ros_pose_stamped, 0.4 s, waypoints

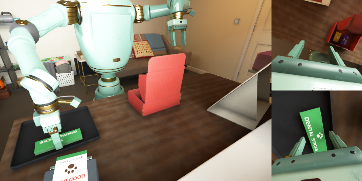R 542 -461 30, -1 0 -100, 99 -13 -1, 76. L 481 225 286, 26 0 -96, 0 -100 0, 76. Base. Camera 1007 -458 404, -72 53 -45, 59 81 0
right_pose: {position: {x: 0.5418, y: -0.4612, z: 0.0302}, orientation: {x: -0.750, y: -0.661, z: 0.004, w: 0.004}}
right_gripper: {position: 0.0763}
left_pose: {position: {x: 0.4814, y: 0.2248, z: 0.2861}, orientation: {x: 0.991, y: -0.001, z: 0.133, w: 0.002}}
left_gripper: {position: 0.0762}
base: {forward: 0.0000, left: 0.0000, turn_left: 0.000}

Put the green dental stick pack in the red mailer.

right_pose: {position: {x: 0.5414, y: -0.4618, z: 0.0216}, orientation: {x: -0.751, y: -0.661, z: 0.005, w: 0.000}}
left_pose: {position: {x: 0.4805, y: 0.2246, z: 0.2867}, orientation: {x: 0.991, y: -0.001, z: 0.133, w: 0.002}}
base: {forward: -0.0001, left: 0.0000, turn_left: 0.000}
